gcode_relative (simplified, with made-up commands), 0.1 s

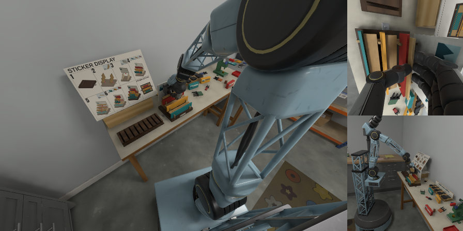R 639 21 1002, 41 16 -90, 83 34 44, 0, tips 0 3 168, 30 26 179, 0 26 180, -30 26 179. Base. Camera 16 182 1507, 65 -18 -74, -27 -96 0

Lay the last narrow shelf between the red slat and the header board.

G91 G1 X0.0 Y0.0 Z0.0 A0.0 B0.0 C0.0 S6.4
M100 (thumb) 0.0 -4.4 2.0
M100 (index) 0.0 2.9 0.5
M100 (middle) 0.0 2.8 0.3
M100 (ring) 0.0 2.8 0.5
